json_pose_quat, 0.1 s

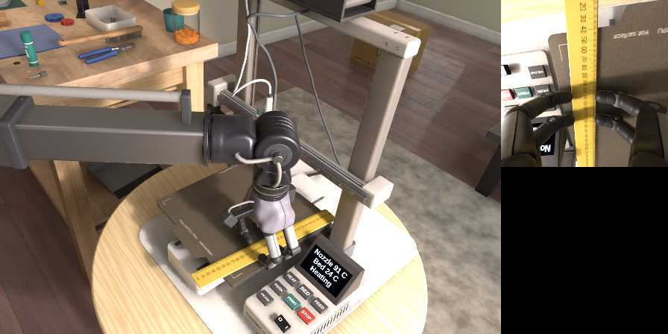R 653 751 -2, 0 0 -100, -99 10 0, 28, tips 18 -22 130, 18 22 129, -18 22 130, -18 -22 130. Camera 1001 379 603, -57 53 -63, 64 76 6
{"arm": {"position": [0.653, 0.751, -0.002], "rotation": [0.003, -0.670, 0.742, 0.000], "gripper": 0.028, "thumb": [0.018, -0.022, 0.130], "index": [0.018, 0.022, 0.129], "middle": [-0.018, 0.022, 0.130], "ring": [-0.018, -0.022, 0.130]}}

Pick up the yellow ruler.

{"arm": {"position": [0.653, 0.751, -0.001], "gripper": 0.013, "thumb": [0.018, -0.016, 0.128], "index": [0.018, 0.012, 0.126], "middle": [-0.018, 0.012, 0.126], "ring": [-0.018, -0.012, 0.126]}}
